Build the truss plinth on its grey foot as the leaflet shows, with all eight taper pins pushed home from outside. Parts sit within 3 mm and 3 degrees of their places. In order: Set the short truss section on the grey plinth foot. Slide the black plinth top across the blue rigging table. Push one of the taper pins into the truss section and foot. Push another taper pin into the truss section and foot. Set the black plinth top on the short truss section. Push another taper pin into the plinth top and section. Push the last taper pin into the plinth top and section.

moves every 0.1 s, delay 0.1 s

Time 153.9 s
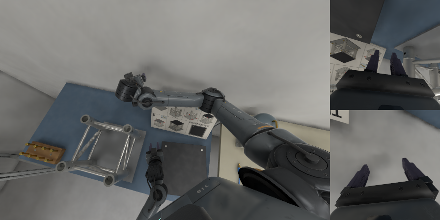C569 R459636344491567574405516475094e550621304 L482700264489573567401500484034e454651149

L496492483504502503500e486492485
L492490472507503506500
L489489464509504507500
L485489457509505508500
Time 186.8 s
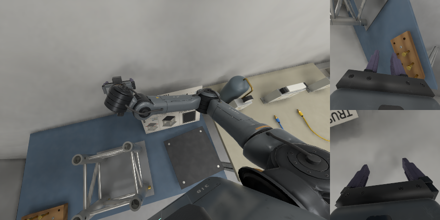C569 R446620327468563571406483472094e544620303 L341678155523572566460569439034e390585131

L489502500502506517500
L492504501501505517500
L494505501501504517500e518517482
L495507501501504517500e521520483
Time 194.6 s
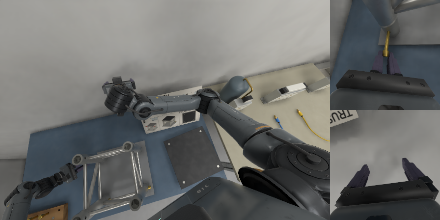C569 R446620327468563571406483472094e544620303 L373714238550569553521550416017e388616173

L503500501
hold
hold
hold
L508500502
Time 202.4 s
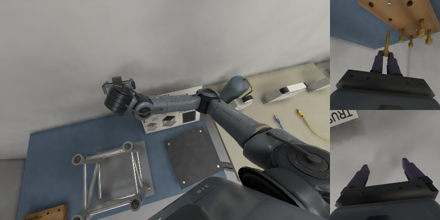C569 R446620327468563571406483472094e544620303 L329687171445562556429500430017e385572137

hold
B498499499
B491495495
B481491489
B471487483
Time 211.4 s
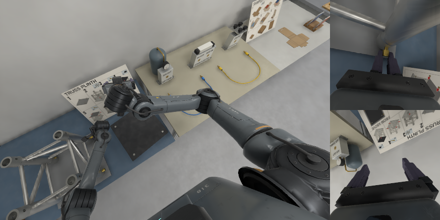C569 R446620327468563571406483472094e544620303 L371714278437576485449474582017e418640204

L496500497
L496500498
hold
L496500498
hold
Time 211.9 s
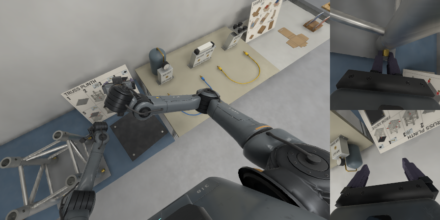C569 R446620327468563571406484472094e544620303 L370714277437576485449475582017e418640203

L496500498500499501517
L497500498
L498500499
L499500499500500500500
hold
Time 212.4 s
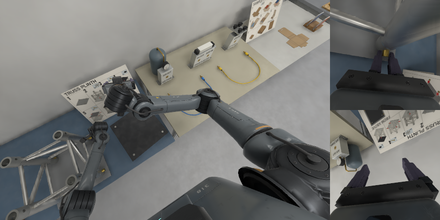C569 R446620327468563571406484472094e544620303 L369714277437576485449474582028e418640203

hold
L502500502
L507496504
L513493506
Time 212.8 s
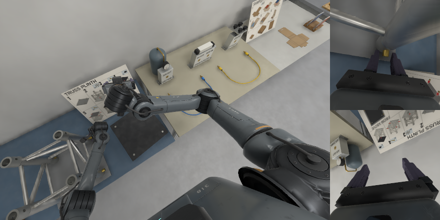C569 R446620327468563571406483472094e544620303 L370714277437576485449474582034e418640203

L514493507
L512494506
hold
L502500500
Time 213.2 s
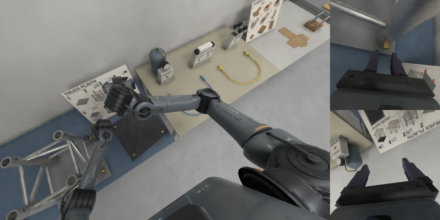C569 R446620327468563571406484472094e544620303 L376711280437576485449474582034e418640204

hold
L500500500
hold
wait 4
R502507504501498500460 L505499497
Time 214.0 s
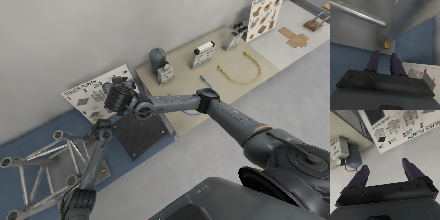C569 R446620327468563571406483472094e544620303 L376711280437576485449474582034e418640204

R504515509503496500460 L511498494501500499500
R508519513505492500460 L515497491503501498500
R511520516506488500500 L516495489505502497500
R514520517508486499500 L519493487508503495500
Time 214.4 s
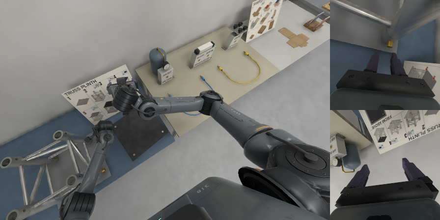C569 R448625330463560571408485464094e551625301 L380710278438577487449473582034e417641199

R518520515509486498460 L522492485512503494500
R524519511510486497467 L525491483514504493500
R528519506510486495500 L528490482514506492500
R531519500510487494500 L530490480515507493500
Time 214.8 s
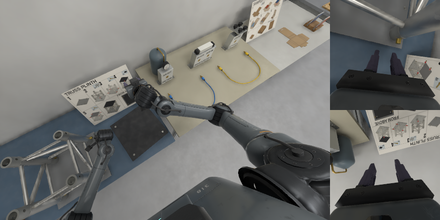C569 R456634337450552569417494444054e567637291 L390706271445584504450464579034e417644181

R533519495510488493500 L532489479515507494500e522506446
R535518489511488492500 L534489478515507494500e526503447
R536519483511488492500 L537490479515508495500e525497446
R535520477511490492500 L537491478514508496500
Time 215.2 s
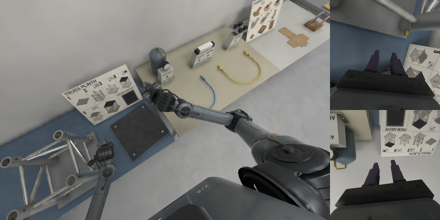C569 R471642335442548566430513429034e589638285 L404701262456585529454451574034e426646157

R533521473512491491500 L536492477514508497500
R530523470513491491500 L536493478514508498500
R528524468513491491500 L537494480513507499500
R526524466513492491500 L536496482512507500500
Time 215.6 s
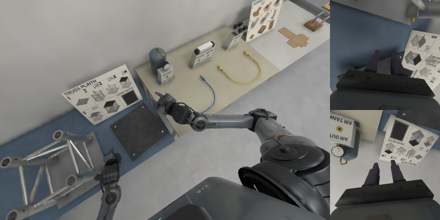C569 R486652323438544565445535424034e608631282 L420697252465578551460438568034e432640136

R523525465514493492500 L535498483512507501500
R519527463515494492500 L534499483512506502500
R517527462515494492500 L533500484512505503500
R513528463515494492500 L531502487512505503500
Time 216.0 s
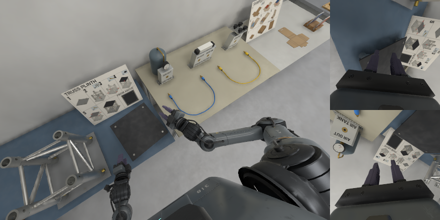C569 R496663307435538566460557428034e616632271 L436696244471567568468426559034e435633124

R510529464515494492500 L529503490511504504500
R506529465516494493500 L526504492511503505500
R504529466516494494500 L525505493511503505500
R502529468515494494500 L523506494511502505500
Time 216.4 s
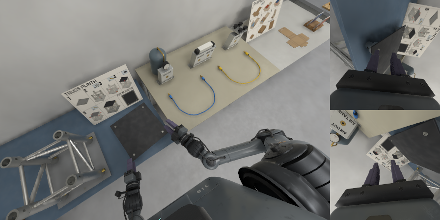C569 R501676290433530568475577441034e617636260 L449697239472552581476415547034e442631120

R499528469515494494500 L520507496511501505500
R497527472516494494500e485513485 L518507498511500506500
R496527474516494495500e483513487 L516507499511499506500
R494526478516494496500 L515508500511499506500
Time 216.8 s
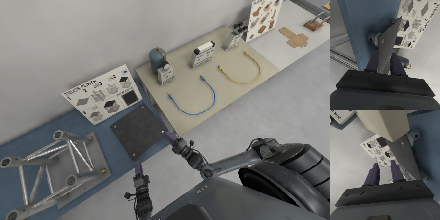C569 R501688276429520567487591460034e612642251 L459700237469535588484406532034e450633121

R493525479516494496500 L512509502511498506500
R491524482516493496500 L509509503511497506500
R490522485515494496500 L507509504511496506500
R490521489512495497500 L505510506510496506500
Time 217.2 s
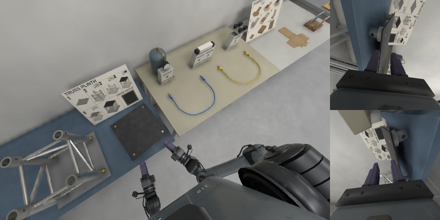C569 R498700267423507563496599484034e604647245 L464704237464516592493401515034e461639126

R490519491509495498500 L503510507509496505500
R491515496506497499500 L501509507505497503500
R494510500503499499500 L499507506502498501500
R496505500 L498505503
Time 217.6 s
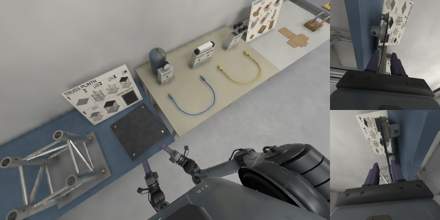C569 R494708263419500559499600499034e595651241 L466708240458502591500400502034e472644136

R498503500 L499503502
R499502500 L500502502500500500500
hold
hold
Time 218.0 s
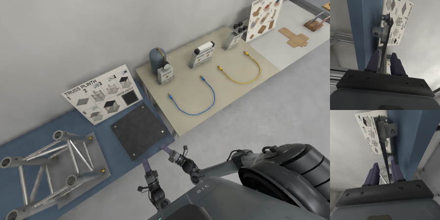C569 R493710263419500559500600500034e593652240 L465709241458501591500400501034e473645138

hold
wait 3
L500500499
hold
hold
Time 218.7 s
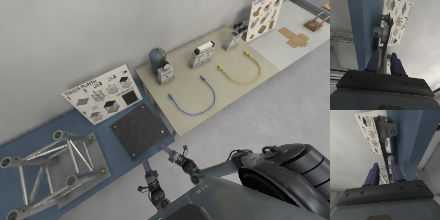C569 R492709263419500559500600500034e593652240 L465710241458501591500400501034e473645138

hold
R494500505501499500500 L498500507501500500500
R486500510 L494500516
R478499517 L489499525
R473500520 L485500530
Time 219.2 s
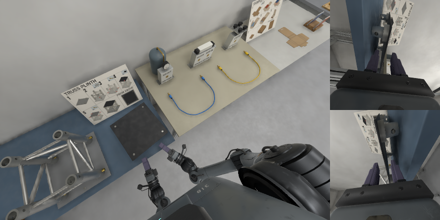C569 R490709265419500558500600500034e591652241 L464710244458500591500400500034e473646140

R472500520 L485500532
R473500519 L485500531
R477500517 L488500526500500500500
R481500514 L490500521
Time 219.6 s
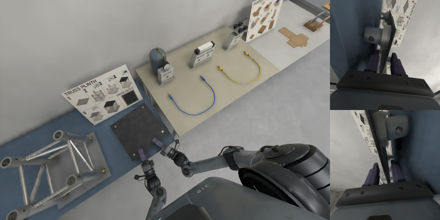C569 R477709274419499558500600501034e583654245 L458710258457500590500400500034e470650148

R486501509 L493500516
R490500507 L495500511
R495500504 L498500505
hold
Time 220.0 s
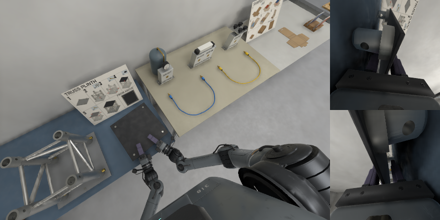C569 R471709279419500558500600501034e578655246 L454709266457499590500400499034e468652153

hold
hold
R500500500500500500466 L499500500500500500466
hold
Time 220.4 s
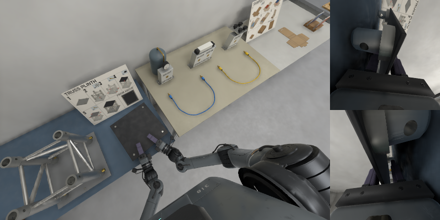C569 R470709279419500558500600500034e577655247 L454709266457499590500400499034e468652153

L500500500
hold
hold
hold
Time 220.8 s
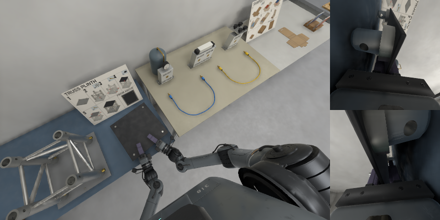C569 R470709279419500558500600500016e577655247 L454709266457500590500400499009e468652153

hold
hold
R500500500 L500500500
R500495500502500501500e498500504 L500495500502500502500
R500488500503500502500 L500488500503500503500
